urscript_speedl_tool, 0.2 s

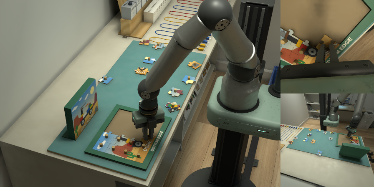R 21 1077 1114, 0 100 0, 94 0 33, 11. Camera 1115, -1 62 79, 100 1 0

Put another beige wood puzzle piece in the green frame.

speedl(in_tool([-0.001, 0.000, -0.002, 0.00, 0.00, 0.00]), a=5)
rq_move(191)
